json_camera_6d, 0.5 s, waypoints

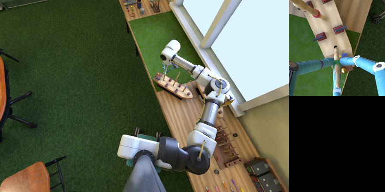R 184 -208 1107, 0 36 93, -100 6 -2, 12, tips 0 -11 201, 11 7 201, -11 7 201. Base. Camera 1192, 0 -36 -93
{"arm": {"position": [0.184, -0.208, 1.107], "rotation": [0.061, 0.931, -0.360, -0.998, 0.058, -0.020], "gripper": 0.012, "thumb": [0.000, -0.011, 0.201], "index": [0.011, 0.007, 0.201], "middle": [-0.011, 0.007, 0.201]}, "base": [0.000, 0.000, 0.000]}

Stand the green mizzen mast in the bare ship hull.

{"arm": {"position": [0.186, -0.201, 1.128], "rotation": [0.060, 0.931, -0.360, -0.998, 0.057, -0.020], "gripper": 0.000, "thumb": [0.000, -0.002, 0.198], "index": [0.003, 0.001, 0.198], "middle": [-0.003, 0.001, 0.198]}, "base": [0.000, 0.000, 0.000]}
